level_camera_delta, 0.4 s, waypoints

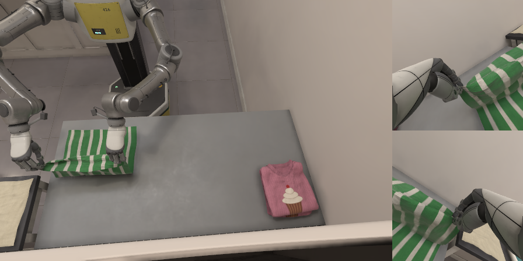R -604 849 266, 7 97 -23, 8 -23 -97, 0, tips 18 48 131, 23 63 135, 6 61 135, -11 57 132. L -300 848 295, -4 97 -23, -8 23 97, 0, tips 19 -49 131, 24 -61 135, 7 -59 134, -11 -55 132. Base. Camera 1844, 3 89 45, 100 -3 0

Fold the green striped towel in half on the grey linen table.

R498510523499500500500t503525487i498481492m500490495r500500500 L499510523499500500500t503476487i498520491m500509496r500500500
